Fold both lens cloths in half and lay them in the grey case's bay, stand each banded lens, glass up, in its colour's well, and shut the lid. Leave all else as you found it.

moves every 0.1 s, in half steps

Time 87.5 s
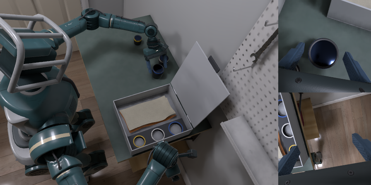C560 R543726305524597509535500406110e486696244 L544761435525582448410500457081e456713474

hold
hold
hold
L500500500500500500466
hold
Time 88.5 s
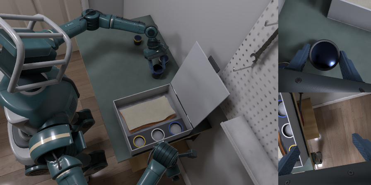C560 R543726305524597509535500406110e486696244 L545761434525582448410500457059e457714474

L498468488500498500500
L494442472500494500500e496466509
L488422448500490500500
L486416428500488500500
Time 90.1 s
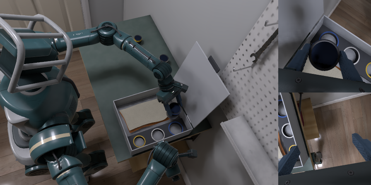C560 R543726305524597509535500406110e486696244 L559743366539582458427500432059e480698436

L530530435500492500500e515518420
L520536461498494499500e510520448
L511538483
L504532495
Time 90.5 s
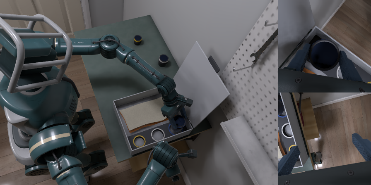C560 R543727305524597509535500406110e486696244 L564750355541582460430500428059e482703424

L503516499
hold
hold
hold
L497500501
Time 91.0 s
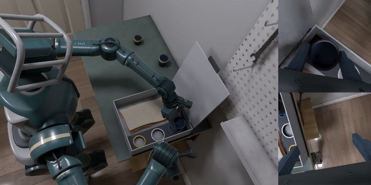C560 R543726305524597510535500406110e486696244 L564752355541582460430500428059e482704423

L498504499
L499508497
L498510495
L499510497
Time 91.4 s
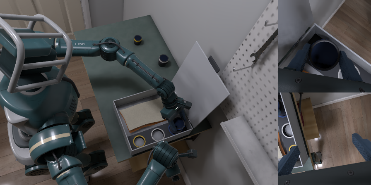C560 R543726305524597510535500406110e486696244 L564754354541582460430500428059e482705423

L500510500
L499510502
L498510499
L500512500
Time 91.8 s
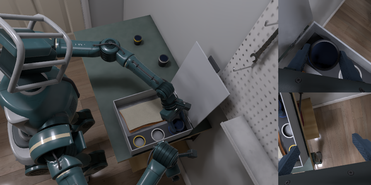C560 R543726305524597509535500406110e486696244 L564756354541582460430500428059e482706423

L500512500
L499510502
L499508502
L500510500
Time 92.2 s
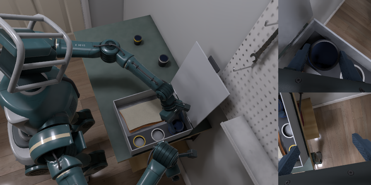C560 R543726305524597509535500406110e486696244 L564759354541582460430500428059e482708422

L500508500
L500498500
hold
hold
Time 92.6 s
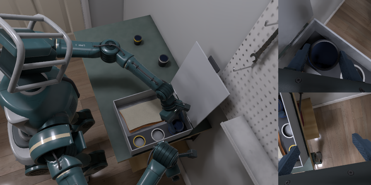C560 R543727305524597510535500406110e486696244 L564759355541582460430500428059e482708422

hold
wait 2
L500500500500500500510
L500500500500500500508
hold
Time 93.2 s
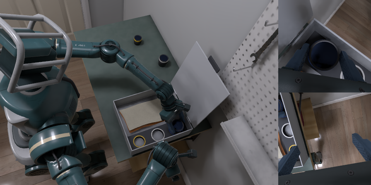C560 R543726305524597509535500406110e486696244 L564759354541582460430500428067e482708422

hold
L500494500
L499472502
L494452509
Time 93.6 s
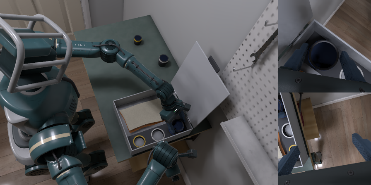C560 R543726305524597510535500406110e486696244 L564757355541582460430500428067e482707423

L480446529
L465452551502502501503
L455462577e478470599
L450476592501504503500e469474604
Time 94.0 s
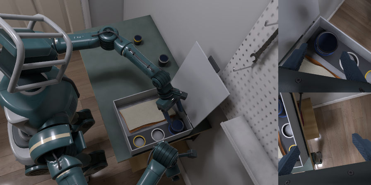C560 R543726305524597510535501406110e486696244 L557746365541582460430501429070e480700438

L451492607503504503500
L454502611503504503504
L456506612
L458506612501502503500
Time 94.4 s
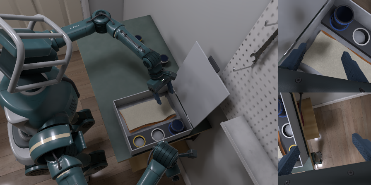C560 R543726305524597510535501406110e486697244 L547745388539583461428501430074e470699460

L464506613502504505500e443506574
L473508612502504505503e445504562
L484508610e450508551
L495510610501502503500e460512540
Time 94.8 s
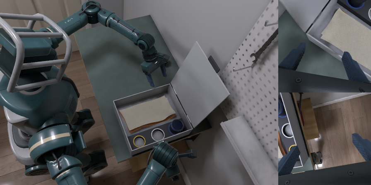C560 R543726305524597510535500406110e485696244 L542746412537584461427500432077e458701474

L507510608503504503500e470508527
L514508607504502501503
L517508608502502501500
L518510611501502503500
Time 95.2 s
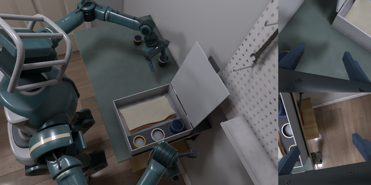C560 R543726305524597510535500406110e486696244 L544748435535585462425501433080e453703478

L518510606501502503500
L518508600504502501503
L515506581
L509506558502502501500
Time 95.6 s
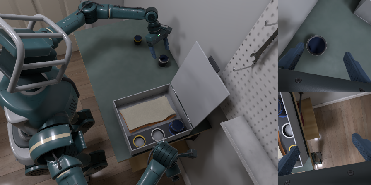C560 R543726305524597510535500406110e486696244 L548750457533586462424500435083e455705477

L506504528
hold
L500500500
hold
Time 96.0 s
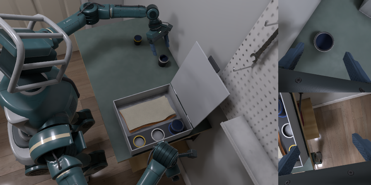C560 R543726305524597510535500406110e486696244 L549751460533586462424500435083e456705476

L503504499e498494499
L508518490
L515532484
L518544481
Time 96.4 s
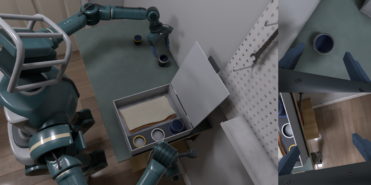C560 R543726305524597510535500406110e486696244 L550754458533587462424500435083e457706474

L519544480
L517542479500498500500
L513532484
L507518492
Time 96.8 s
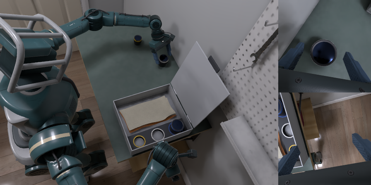C560 R543726305524597509535500406110e486696244 L554762455533587462424500435083e461711470

hold
hold
L500500500502500501460
L500500500502500501460
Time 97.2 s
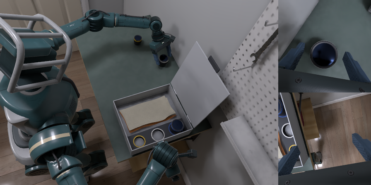C560 R543726305524597509535500406110e486696244 L554764454533587463424500434076e461711470

L500500500500500500460
hold
hold
hold
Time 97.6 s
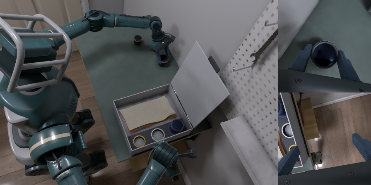C560 R543726305524597510535500406110e486696244 L554763454533587463425500434052e461711470

hold
L498486493
L495466485
L491446462
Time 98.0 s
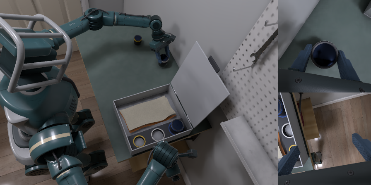C560 R543726305524597509535500406110e486696244 L554759452533587463425500434052e461709471

L485436436e489460517
L479432416
L477434411
L479440406
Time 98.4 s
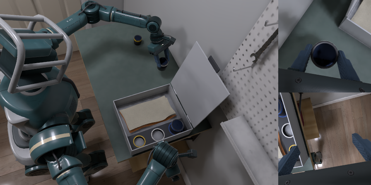C560 R543726305524597509535500406110e486697244 L549745434533587463425501434052e458701474

L483452403
L487466398
L488478394e523480475
L490488390e528482468
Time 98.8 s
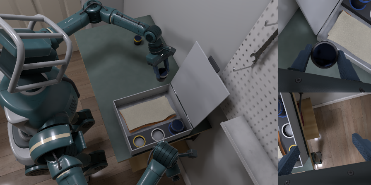C560 R543726305524597509535500406110e486697244 L546738412533587463425500434052e462697470

L491496387e537484456
L494502386e536490452
L494502386e536490448
L492502385e536490441
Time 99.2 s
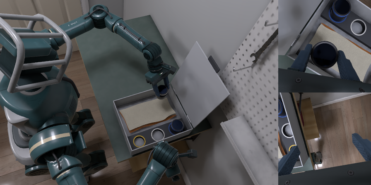C560 R543726305524597509535500406110e486696244 L544739387533587463424500435052e470694460

L492500385e538486431
L492504385
L493506387
L493518394
